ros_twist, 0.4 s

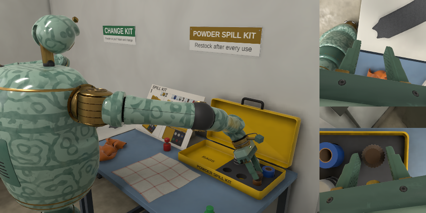R 535 -581 72, 4 -53 -85, -100 -9 0, 44. L 349 433 236, 0 0 -100, 99 -17 0, 40. Base. Camera -406 -864 653, 73 60 -31, 63 -78 -2

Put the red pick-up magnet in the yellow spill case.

right_twist: {linear: {x: 0.004, y: 0.069, z: 0.161}, angular: {x: 0.03, y: 0.03, z: 0.11}}
right_gripper: {position: 0.056}
left_twist: {linear: {x: 0.000, y: 0.000, z: 0.000}, angular: {x: 0.00, y: 0.00, z: 0.00}}
left_gripper: {position: 0.040}
cmd_vel: {linear: {x: 0.000, y: 0.000}, angular: {z: 0.000}}
